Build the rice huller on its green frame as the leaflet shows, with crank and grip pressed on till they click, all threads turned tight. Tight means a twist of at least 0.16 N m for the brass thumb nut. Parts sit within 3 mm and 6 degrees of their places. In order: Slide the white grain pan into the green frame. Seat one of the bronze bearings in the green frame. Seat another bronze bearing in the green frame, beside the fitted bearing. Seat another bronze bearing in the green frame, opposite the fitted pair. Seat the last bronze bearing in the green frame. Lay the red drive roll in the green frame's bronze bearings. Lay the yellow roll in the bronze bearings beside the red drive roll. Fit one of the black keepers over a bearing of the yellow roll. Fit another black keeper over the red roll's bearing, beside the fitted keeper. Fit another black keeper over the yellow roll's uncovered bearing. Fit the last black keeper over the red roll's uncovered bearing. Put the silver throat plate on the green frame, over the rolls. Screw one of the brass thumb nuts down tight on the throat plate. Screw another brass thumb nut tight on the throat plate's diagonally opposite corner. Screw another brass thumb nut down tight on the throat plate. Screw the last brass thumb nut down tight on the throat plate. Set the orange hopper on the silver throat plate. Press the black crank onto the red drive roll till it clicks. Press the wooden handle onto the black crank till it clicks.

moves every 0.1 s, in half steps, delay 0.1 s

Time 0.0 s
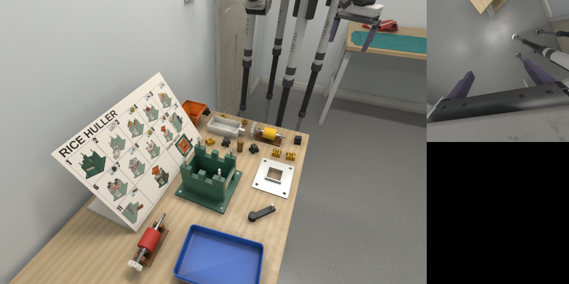C544 R615579451500600500438500579110e525523448

hold
B500502500
B500506500
B499511500
B499517500
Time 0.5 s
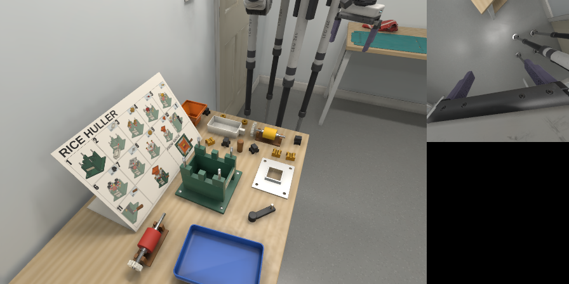C544 R616579450500600500438500579110e527523446

B499523500
B499529500
B499533499
B499537499
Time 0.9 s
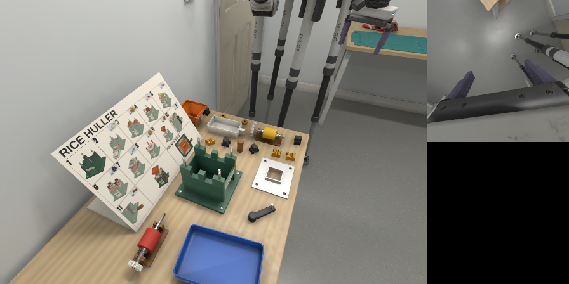C544 R624579441500600500438500579110e534523438

B498539500
B498542500
B498543500
B498544499
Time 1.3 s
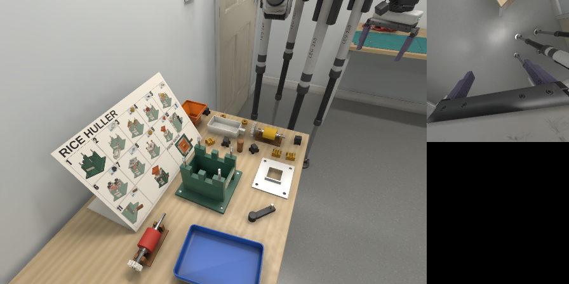C544 R635579428500600500438500579110e545523425

B498544499
B498544499
B498542500
B498539500
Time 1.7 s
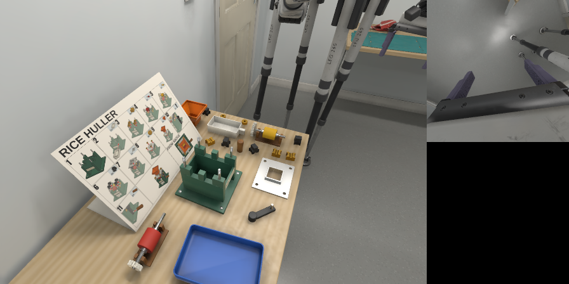C544 R647579414500600500439500579110e557523412

B499535500
B499531500
B499527500
B499522500
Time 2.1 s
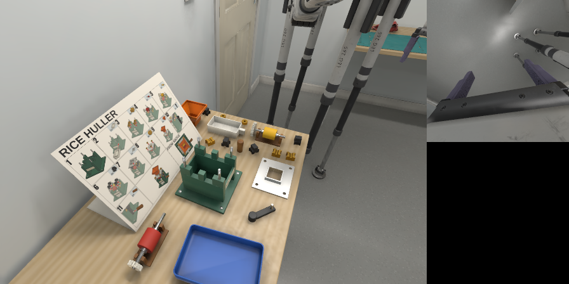C544 R656579403500600500439500579110e565523401

B499516499
B499510500
B500505500
hold
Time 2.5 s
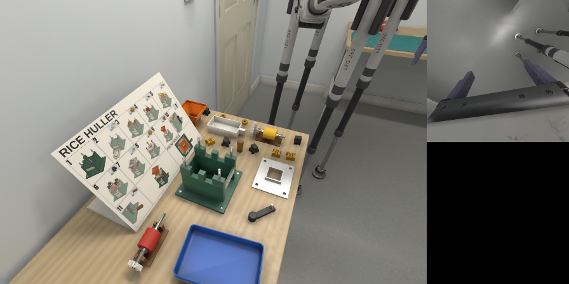C544 R659579400500600500439500579110e569523398

hold
hold
hold
hold
hold
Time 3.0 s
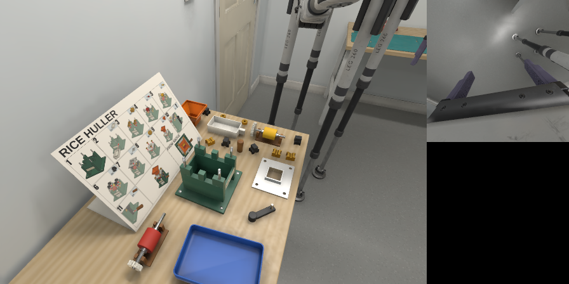C544 R658579400500600500439500579110e569523398

R486500497500504500500e489518496
R467500492500508502460e472532495
R436500486497514504460e444524508
R408500481497520504460
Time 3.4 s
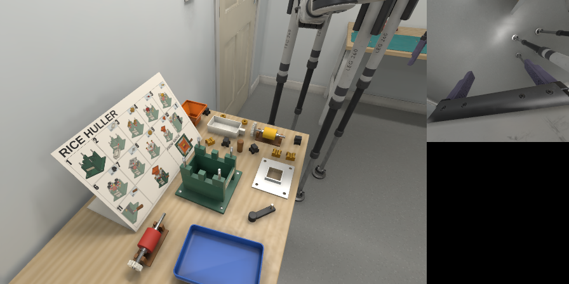C544 R649579398498600499445500583104e563527398

R384500480497526506500
R369500482497530507460
R363500484497532507460
R361500490497532507465
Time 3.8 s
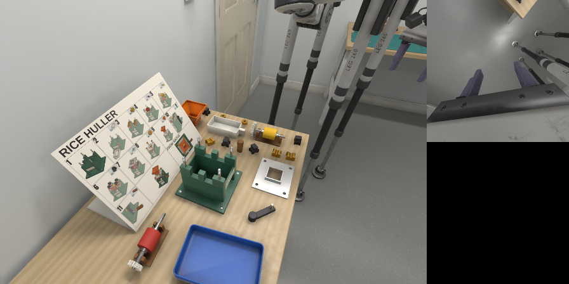C544 R626579395495600497461501592054e540527409

R362500496499532508500
R365500501499532508500
R365504505499532508500
R366512511498532510500
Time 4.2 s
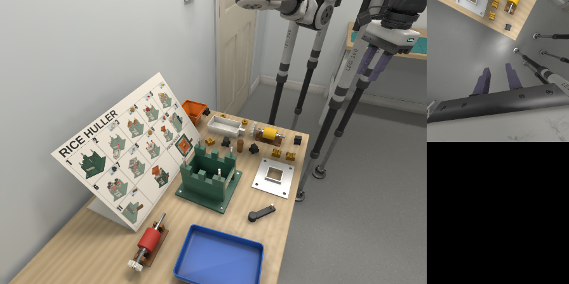C544 R597579396489599498483501599033e520529428

R366534518500532510500
R367558524500532508500e437518616
R367580528500532508500e448512623
R367594534500532508500e459518621
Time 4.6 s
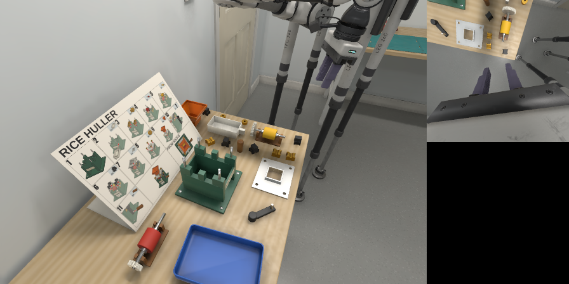C544 R566593401482598502509500600033e506532452

R370600541500532508500e464538617
R371602545500532508500
R373602547502530509500
R381600549502528509500
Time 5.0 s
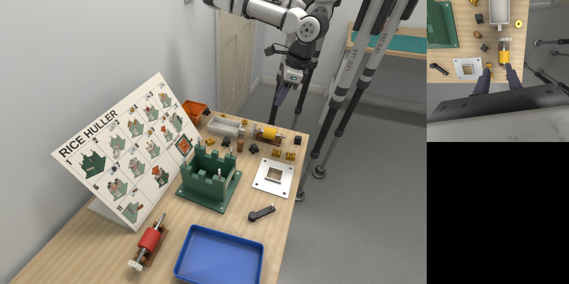C544 R543611410479598506529500596033e500541476

R402600545501524506500
R426600535501518504500
R456596520502510502500
R480586508502506502500
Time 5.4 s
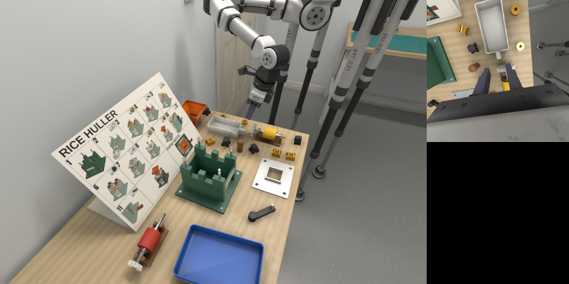C544 R527632418477597511541500591033e500550487

R495564503500502502500
R500540500e499530494
R500518500
hold
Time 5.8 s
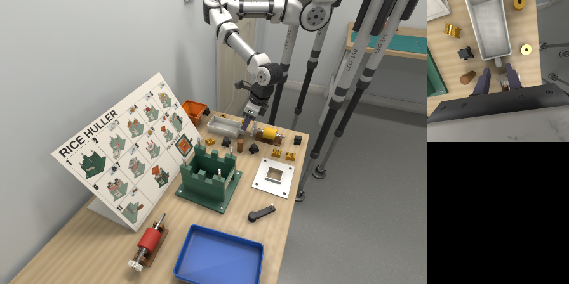C544 R526641418477597511542500591033e499556486

hold
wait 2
R498506502
R497516504
R493532505
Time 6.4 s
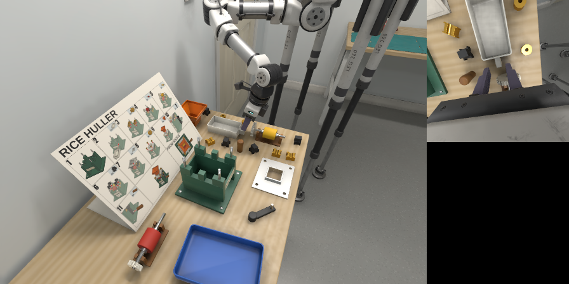C544 R526643418477597511542500591033e499556487

R489544506
R489540506
R493530505
hold
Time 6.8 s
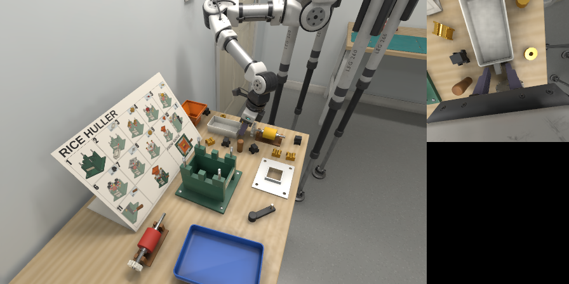C544 R524650419477597511542500591033e499560487

hold
R500500500
R500500500500500500495
R500502500
hold
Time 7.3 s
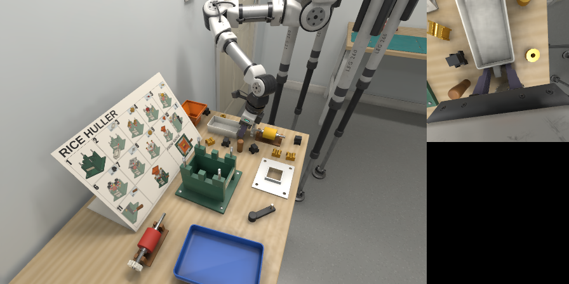C544 R524651420477597511542500591033e499560487

R498500500500500500495
hold
R500500500500500500495
hold
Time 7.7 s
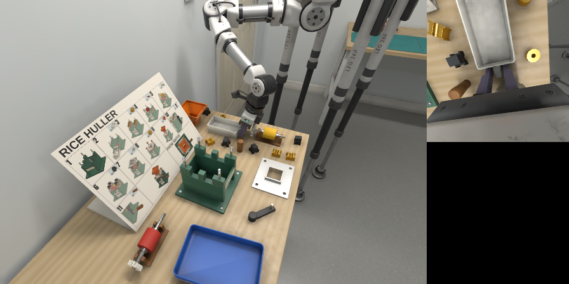C544 R524651420477597511542500591019e499560487

R500500500500500500495
R500500500
R500500500500500500496
hold
R500500500500500500496
R500500500500500500504
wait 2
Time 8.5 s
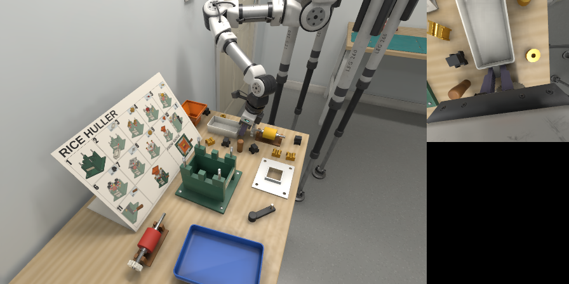C544 R524651420476597511542500591013e499560487

R500488500
R500474500
R500450500
R500430500
R502420498e504460511
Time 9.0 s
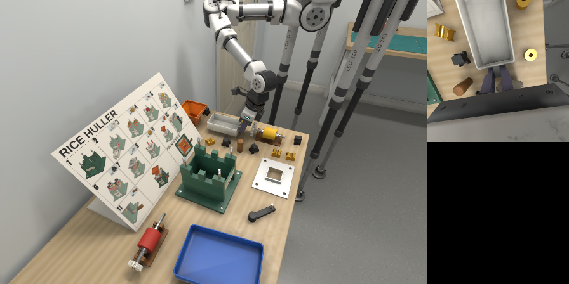C544 R524644420477597511542500591013e500554489

R509426496e503466505
R532446484498500498500
R557468466499500496500
R586488445498500491500
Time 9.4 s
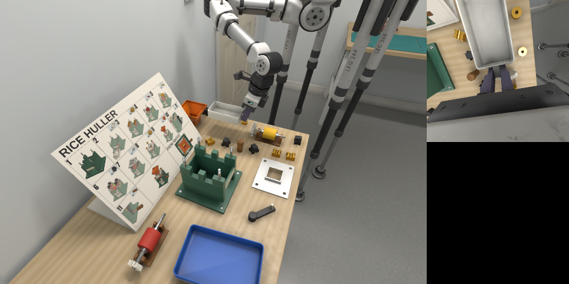C544 R528631417478597510542500591013e499550485

R601496427496500489500
R602500413496500489500
R593502408494500489500e514536383
R576502400494500489500e520532394
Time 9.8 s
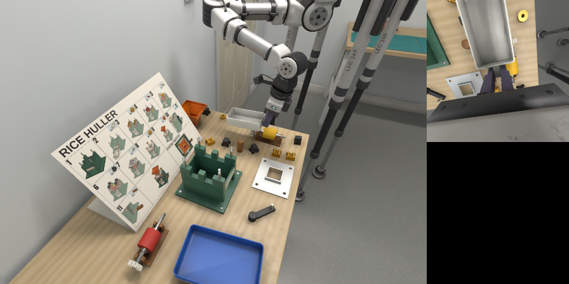C544 R548630402484598508542499591013e501556461

R560502397494500489500e524526407
R540500394494500489500e525526421
R525498391494500489500
R507500385494500489500
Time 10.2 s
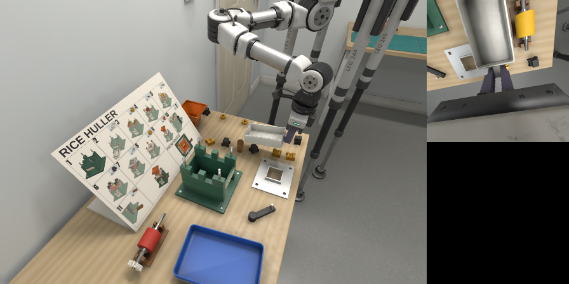C544 R559630380493600504542499591013e506561444

R492502382492500488500
R470500376492500488500
R454502375494500489500
R446512384494500491500
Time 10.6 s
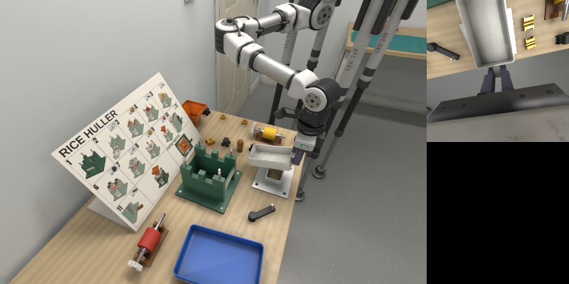C544 R555630352502600500542499591013e512564432

R444522398494500491500
R451528426
R466528453496500497500
R481518480
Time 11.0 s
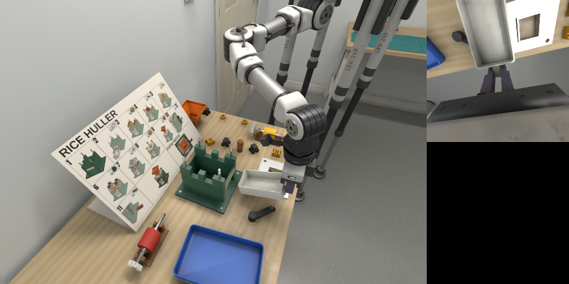C544 R546635336507600497542499591013e518568424

R489506494
hold
hold
hold
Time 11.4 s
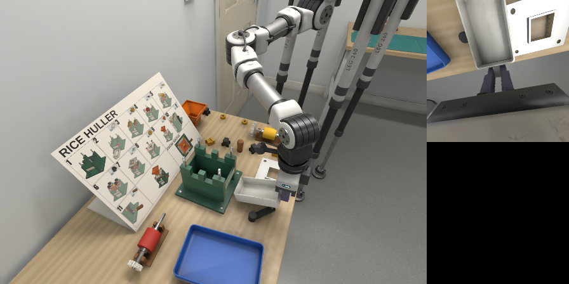C544 R545636335507600496542500591013e518568424

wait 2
R498498500
R496498501
R489498502
R483500505
R478500508
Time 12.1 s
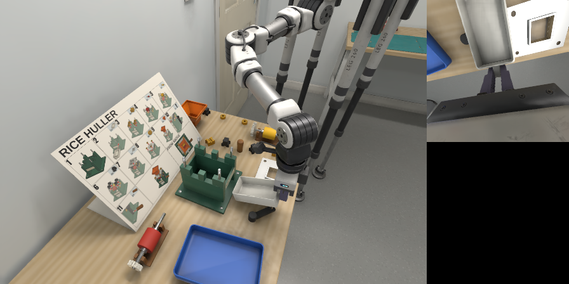C544 R542636336507600496542500591013e518568424

R475502512
R475504512
R475508512502500502500
R480514508504500509500
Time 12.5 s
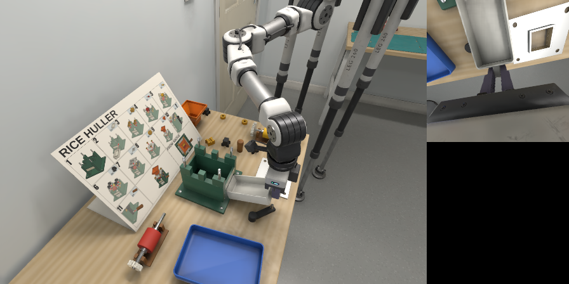C544 R538637338507600497542500591013e516568427

R487520506507500516500
R491522504508500520500
R489524504508500520500
R482524507508500520500
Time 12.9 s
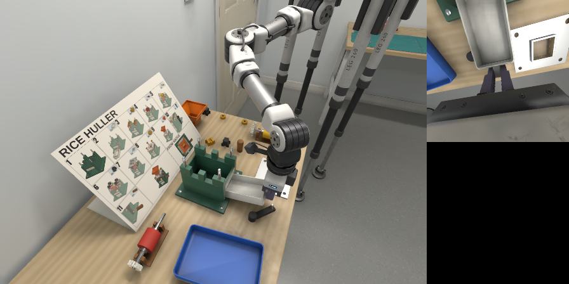C544 R535642339493600503542500591013e518567424

R475524512509500518500
R464520518507500516500
R453518522506500513500
R442514526504500511500
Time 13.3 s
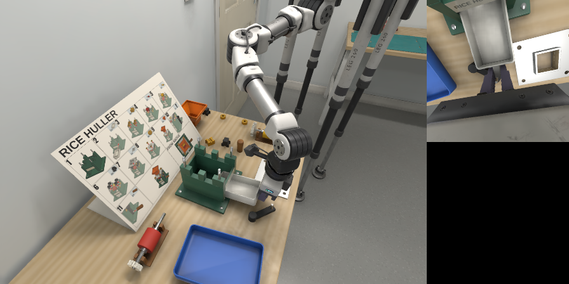C544 R526646343482598508542500591013e519567423

R438512527504500509500
R442510526504500509500
R453510522503500507500
R471508515501500504500
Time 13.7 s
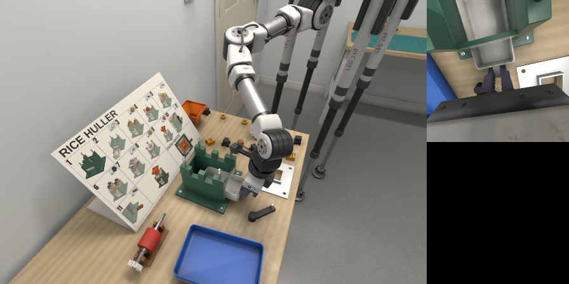C544 R517648348478597510542500591013e516566427

R482506507502500502515
R493504503
hold
R500502500
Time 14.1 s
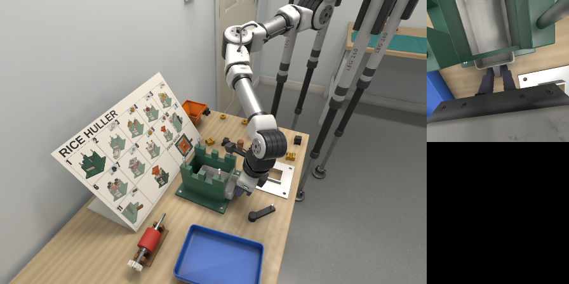C544 R514649349476597511542500591028e515567427

hold
R500500500501500504500e503506494
R500500500504500511500
R500500500510500522500
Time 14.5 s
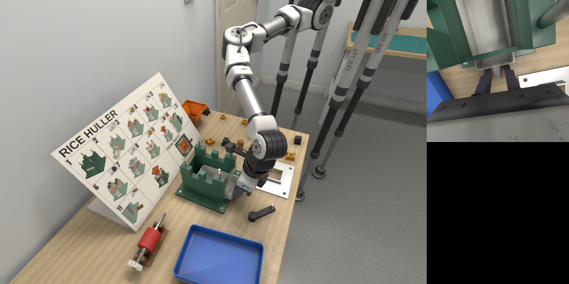C544 R514649349473596512542500591028e516567426

R498498500514500531500
R500498500513500529500
R500500502510500520500
R498500502506500511500
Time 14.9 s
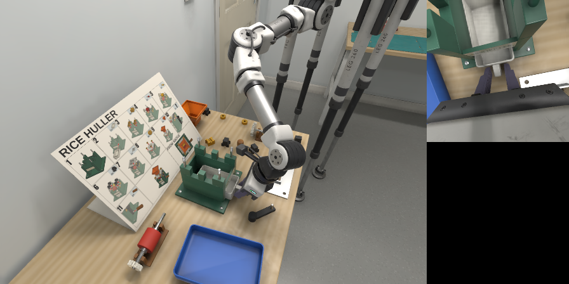C544 R514649349455587521542500591028e522566419

hold
hold
R500500500500500500495
hold
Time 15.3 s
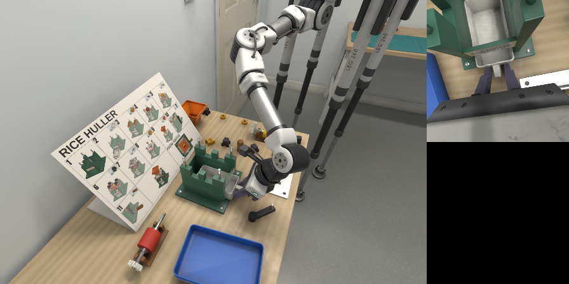C544 R514649349454586521542500591028e523566418

hold
R502500500500500500495
hold
R500500500500500500495
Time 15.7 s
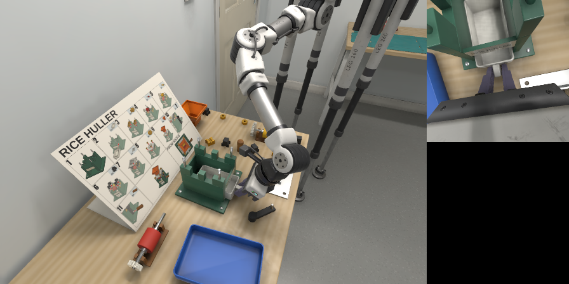C544 R514649349454586521542500591018e523566418

hold
R500500500500500500496
R500500500
R500500500500500500496
R500500500500500500504
R498500502
R493498503
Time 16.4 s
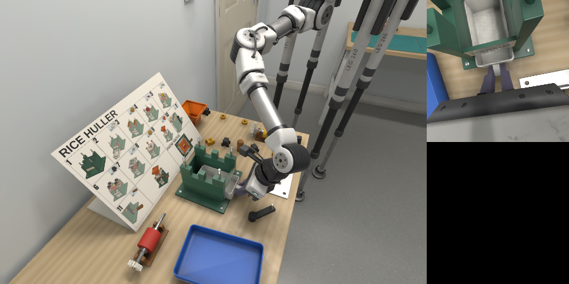C544 R514649349454586521542500591013e523566418

R484498507
R478498510
R476498510
R478500510
